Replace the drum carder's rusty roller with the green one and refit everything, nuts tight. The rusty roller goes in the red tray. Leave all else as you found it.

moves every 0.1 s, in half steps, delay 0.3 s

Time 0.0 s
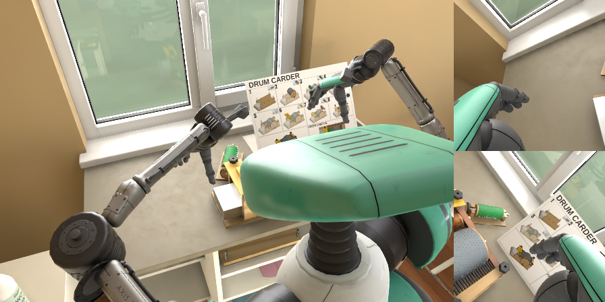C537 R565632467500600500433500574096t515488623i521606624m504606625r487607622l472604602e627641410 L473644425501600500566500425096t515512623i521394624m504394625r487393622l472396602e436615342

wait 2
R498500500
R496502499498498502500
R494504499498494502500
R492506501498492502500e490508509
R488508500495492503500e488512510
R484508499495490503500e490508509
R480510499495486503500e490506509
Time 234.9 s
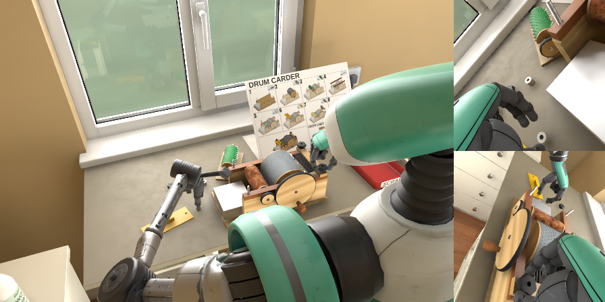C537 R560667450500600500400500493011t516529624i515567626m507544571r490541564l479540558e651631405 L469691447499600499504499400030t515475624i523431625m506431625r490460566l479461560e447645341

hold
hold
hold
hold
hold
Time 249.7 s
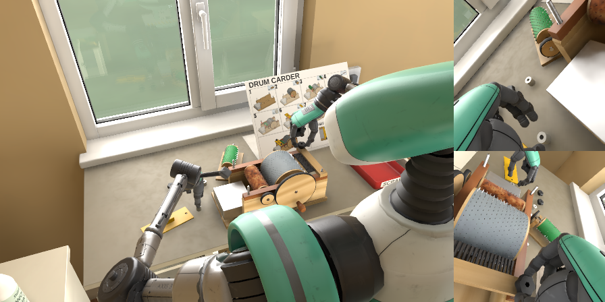C537 R549667481500600500400500493011t515528624i515565625m506544568r490540561l479540555e621628419 L469691447499600499504499400030t515475624i523431625m506431625r490460566l479461560e447645341

Rm500500497l500501498
Rm500501498r500501498
hold
hold
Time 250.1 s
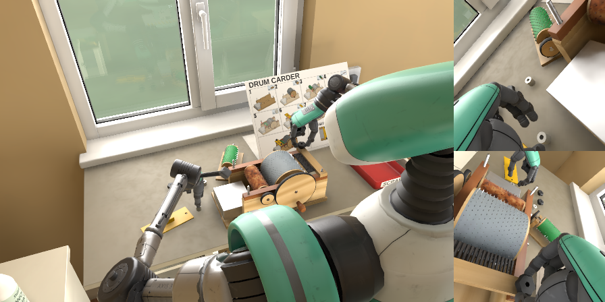C537 R549667481500600500400500493011t515528624i515566626m506544564r490541557l479540552e621628419 L469691447499600499504499400030t515475624i523431625m506431625r490460566l479461560e447645341

Rt501507498i501493498m500500501r500500501l500500501
Rt500497500i500503500m500499502r500499502
Rt500495500i500505500m500499503r500499503l500499502
Rm500500503r500499503l501499502
Rl501499502
Rm500500502r500500502
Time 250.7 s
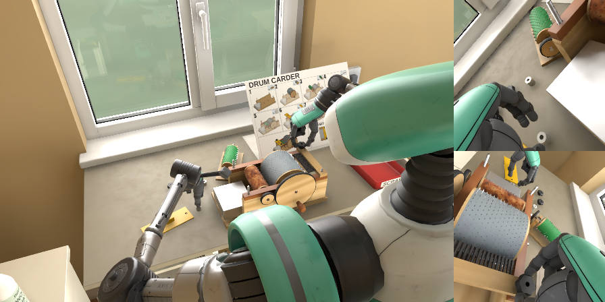C537 R549667481500600500400500493015t515526624i515568626m506544565r491541558l478540552e621628419 L469691447499600499504499400030t515475624i523431625m506431625r490460566l479461560e447645341

Rm500500502l500500502
Rt500504500i500496500
Rt501509499i501491499r500500501
Rt501513498i501487498m500500501r500500501
Rt498511498i501488498
Ri502489498m500500501r500500501
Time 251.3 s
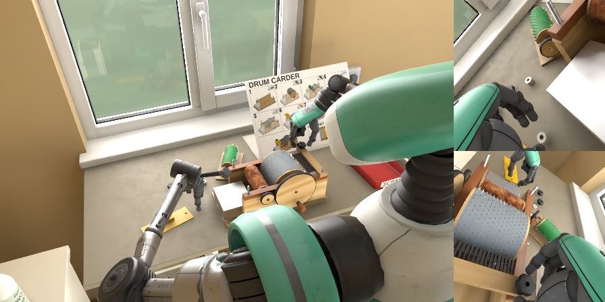C537 R549667481500600500400500493016t515525624i515569626m506544569r491540561l479539556e621628419 L469691447499600499504499400030t515475624i523431625m506431625r490460566l479461560e447645341

Rt497510498i503489497
Rt496511498i504489497l500500501
Rt496512498i505488497m500500501
Rt496513498i505488497
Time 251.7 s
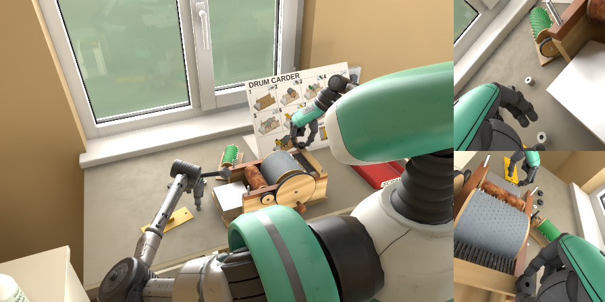C537 R549667481500600500400500493011t513528624i516566626m507544570r491540562l479539556e621628419 L469691447499600499504499400030t515475624i523431625m506431625r490460566l479461560e447645341

Rt497514498i504487497
Rt498515498i502487497
Ri501487497
Rt496503500i503497500
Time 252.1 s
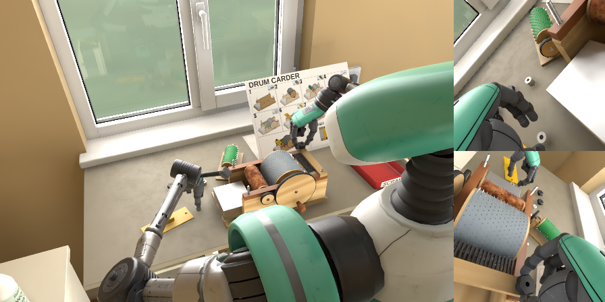C537 R549667481500600500400500493008t506530624i524563626m507544570r491540563l478539557e621628419 L469691447499600499504499400030t515475624i523431625m506431625r490460566l479461560e447645341

Rt496500500i504501500
Rt496499500i504503500
Rt500497500i501505500
Rt506493500i495507500
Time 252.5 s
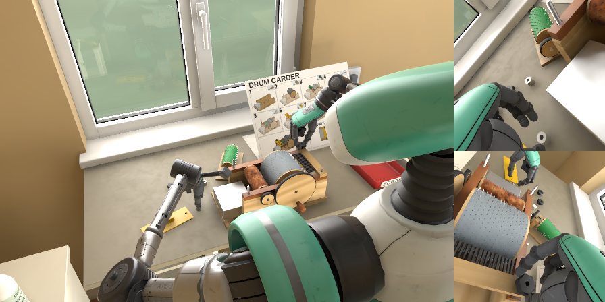C537 R549667481500600500400500493004t499533624i530560626m507544571r491540563l478539557e621628419 L469691447499600499504499400030t515475624i523431625m506431625r490460566l479461560e447645341

Rt513492500i488508500
Rt515493500i486506500
Rt511498499i490501499
Rt505505499i495494499
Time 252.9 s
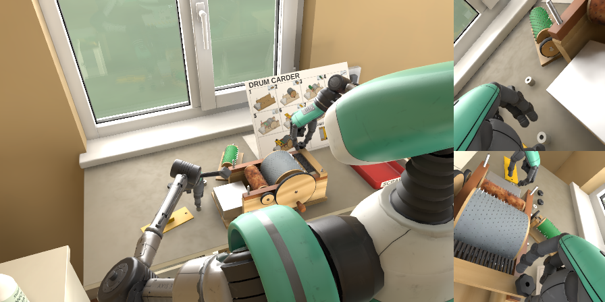C537 R549667481500600500400500493013t504527625i526567626m507544571r491540563l478539557e621628419 L469691447499600499504499400030t515475624i523431625m506431625r490460566l479461560e447645341

Rt502511498i499489498
Rt501512498i500488498
Rt499510498i502489498
Rt497510498
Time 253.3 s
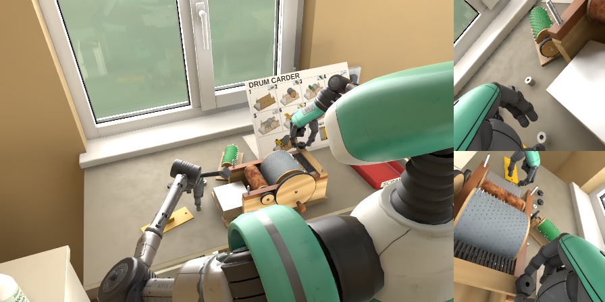C537 R549667481500600500400500493012t515528624i515566625m507544571r491540563l478539557e621628419 L469691447499600499504499400030t515475624i523431625m506431625r490460566l479461560e447645341

Rt496511497i504489497
Rt496512497i505488497
Rt496513498i505488497
Rt497514498i504487497
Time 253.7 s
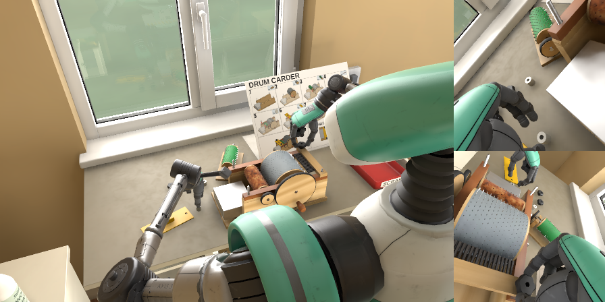C537 R549667481500600500400500493011t512528624i517566626m507544571r491540563l478539557e621628419 L469691447499600499504499400030t515475624i523431625m506431625r490460566l479461560e447645341

Rt498514498i502487497
Rt500514498i501487497
hold
Rt497502500i504499500
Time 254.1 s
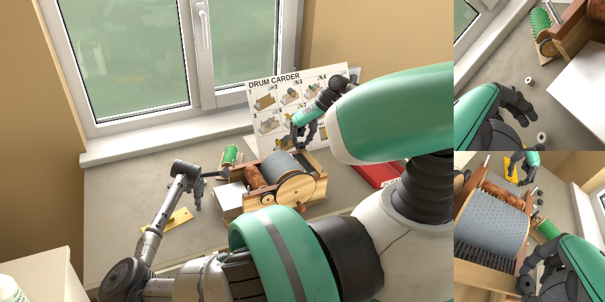C537 R549667481500600500400500493005t503532624i526561626m507544571r491540563l478539557e621628418 L469691447499600499504499400030t515475624i523431625m506431625r490460566l479461560e447645341

Rt495499500i505502500
Rt497498500i503504500
Rt502494500i497507500
Rt510492500i490508500
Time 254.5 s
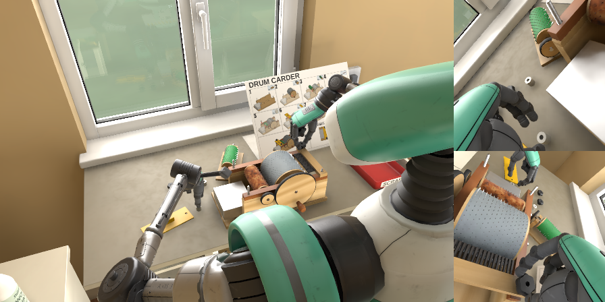C537 R549667481500600500400500493004t499533624i531560626m507544571r491540563l478539557e621628419 L469691447499600499504499400030t515475624i523431625m506431625r490460566l479461560e447645341

Rt515492500i486507500
Rt513496500i488503500
Rt508502499i494497499
Rt503509498i498490498
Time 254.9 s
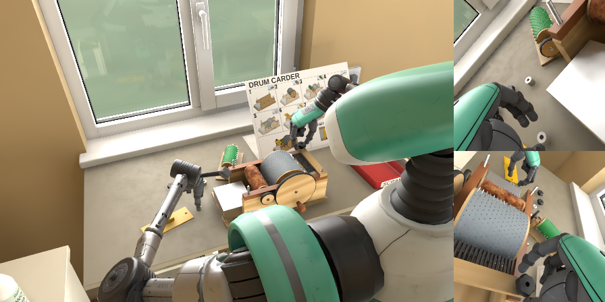C537 R549667481500600500400500493017t510525624i520570626m507544571r491540563l478539557e621628419 L469691447499600499504499400030t515475624i523431625m506431625r490460566l479461560e447645341

Rt501513498i500487498
Rt498511498i501488498
Ri502489498
Rt497511497i503489497
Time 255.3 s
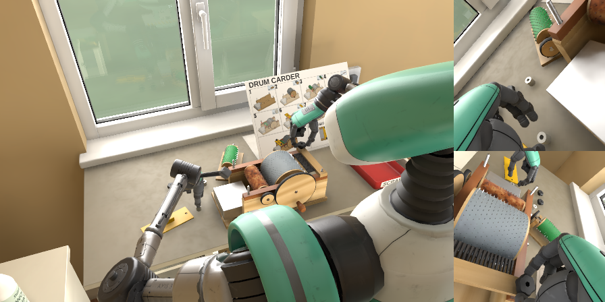C537 R549667481500600500400500492012t514528624i515566626m507544571r491540563l478539557e621628419 L469691447499600499504499400030t515475624i523431625m506431625r490460566l479461560e447645341

Rt497512497i505489497
Rt496513498i505488497
Rt496514498i505488497
Rt497514498i503487497
Rt498514498i501487497
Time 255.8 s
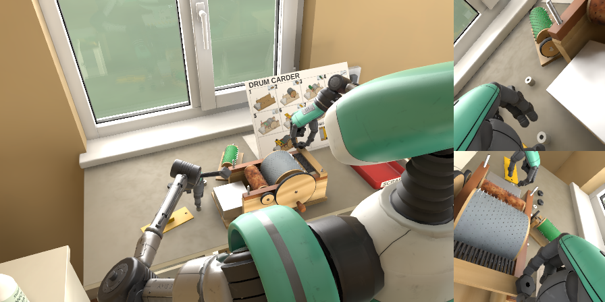C537 R549667481500600500400500493011t511528624i520565626m507544571r491540563l478539557e621628418 L469691447499600499504499400030t515475624i523431625m506431625r490460566l479461560e447645341

Rt500514498i500487497
Rt496503500i503498500
Rt495500500i504501500
Rt496498500i504503500
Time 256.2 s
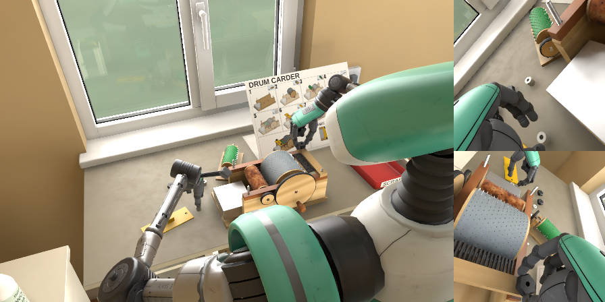C537 R549667481500600500400500493005t503532624i527561626m507544571r491540563l478539557e621628419 L469691447499600499504499400030t515475624i523431625m506431625r490460566l479461560e447645341

Rt501496500i500505500
Rt508493500i493508500
Rt514492500i487508500
Rt514493500i486505500
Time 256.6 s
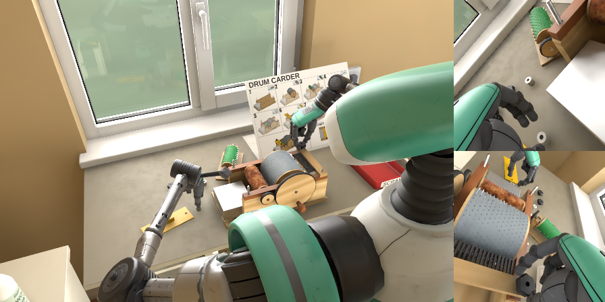C537 R549667481500600500400500493006t497532624i532562626m507544571r491540563l478539557e621628419 L469691447499600499504499400030t515475624i523431625m506431625r490460566l479461560e447645341

Rt510499499i491499499
Rt505506499i497493499
Rt502512498i500488498
Rt499512498i501488498
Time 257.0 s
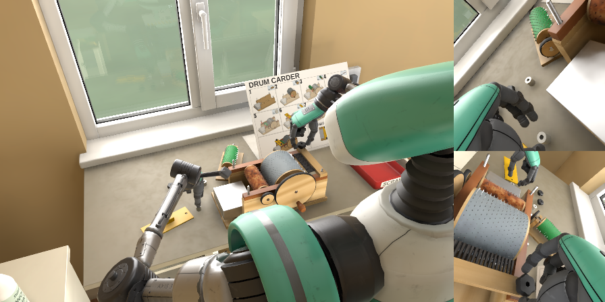C537 R549667481500600500400500493018t512524624i517570626m507544571r491540563l478539557e621628419 L469691447499600499504499400030t515475624i523431625m506431625r490460566l479461560e447645341

Rt498511498
Rt497511497i502489497
Rt497511497i504489497
Rt496512497i505488497
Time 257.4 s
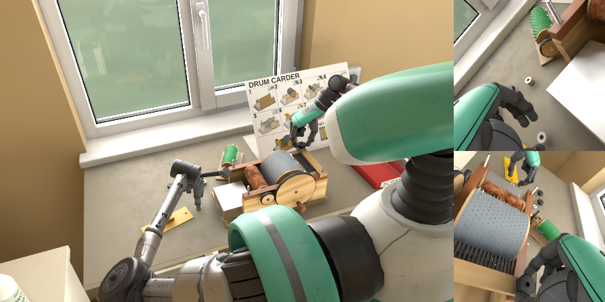C537 R549667481500600500400500493012t514528624i516566626m507544571r491540563l478539557e621628419 L469691447499600499504499400030t515475624i523431625m506431625r490460566l479461560e447645341

Rt495513498i505488497
Rt496514498i504487497
Rt498515498i503487497
Rt500515498i501487497
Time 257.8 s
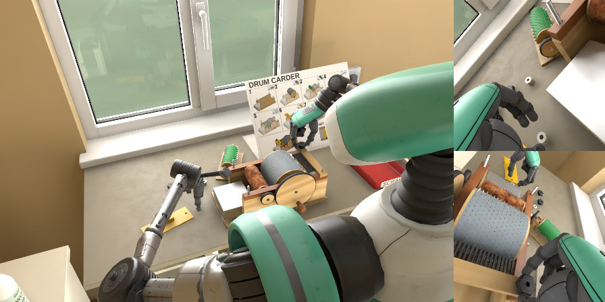C537 R549667481500600500400500493010t509529624i522564626m507544571r491540563l478539557e621628418 L469691447499600499504499400030t515475624i523431625m506431625r490460566l479461560e447645341

Rt496504500i503497500
Rt496501500i503500500
Rt495499500i504503500
Rt498498500i502504500
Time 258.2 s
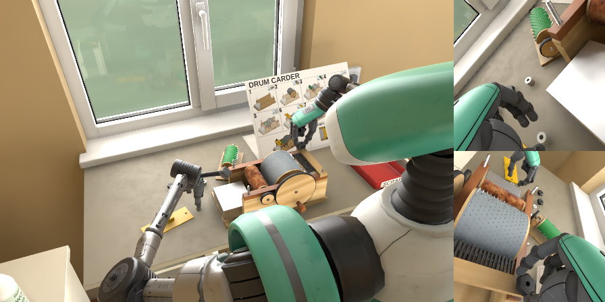C537 R549667481500600500400500493003t501533624i529559626m507544571r491540563l478539557e621628419 L469691447499600499504499400030t515475624i523431625m506431625r490460566l479461560e447645341

Rt504494500i496507500
Rt512492500i489508500
Rt515493499i485506500
Rt512497499i489502500
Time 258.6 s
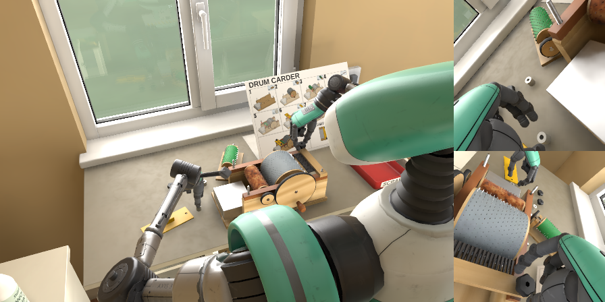C537 R549667481500600500400500493008t499531625i531564626m507544571r491540563l478539557e621628419 L469691447499600499504499400030t515475624i523431625m506431625r490460566l479461560e447645341

Rt506503499i494495499
Rt503510498i499489498
Rt502513498i501487498
Rt499511498i502489498
